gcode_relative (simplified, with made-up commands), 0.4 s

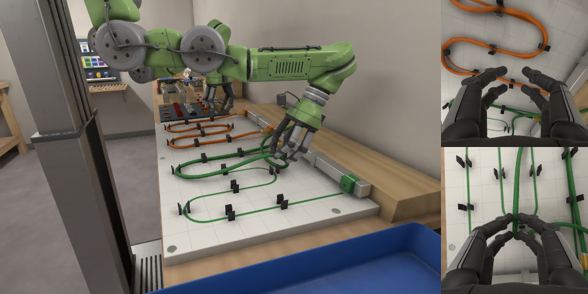R 446 -321 29, -47 2 -88, 6 100 -1, 5, tips 19 -8 148, 18 12 148, -18 11 148, -18 -10 148. L 379 29 74, 0 0 -100, 97 26 0, 24, tips 19 20 147, 18 -20 146, -18 -20 147, -18 20 147. Base. Camera 150 -815 299, 24 89 -40, 96 -27 -3

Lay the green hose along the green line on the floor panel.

T1 G91 G1 X19.0 Y43.6 Z-6.3 A-0.3 B-4.2 C-10.7 S0.0
T2 G91 G1 X0.6 Y0.8 Z-0.3 A0.0 B0.0 C0.0 S23.9
